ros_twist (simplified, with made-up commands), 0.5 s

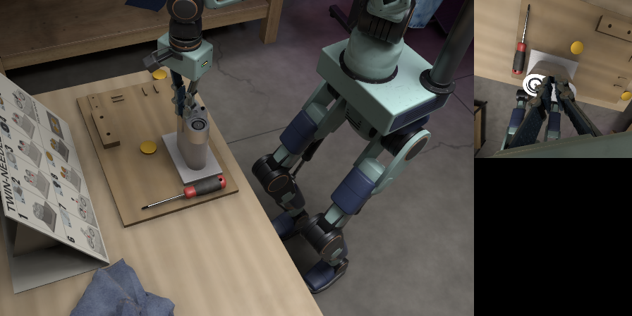R 525 -68 990, 0 1 -100, 37 -93 -1, 8. Camera 959 657 1851, -41 -49 -77, -83 55 9

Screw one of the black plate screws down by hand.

twist: {linear: {x: 0.000, y: 0.000, z: 0.000}, angular: {x: 0.00, y: 0.00, z: -0.01}}
gripper: {position: 0.015}
